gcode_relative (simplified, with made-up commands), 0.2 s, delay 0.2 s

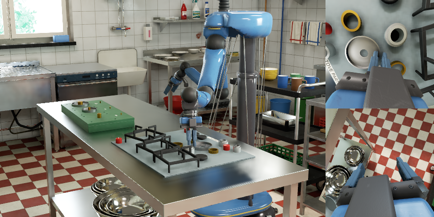R 396 -368 35, 51 -25 -82, -43 -90 0, 94. L 188 842 28, -6 24 -97, 97 24 0, 13. Base. Camera 112 2808 650, 10 -97 -23, -99 -10 -1

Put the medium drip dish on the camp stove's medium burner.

T2 G91 G1 X0.3 Y-0.8 Z3.4 A0.0 B0.0 C0.0 S0.4
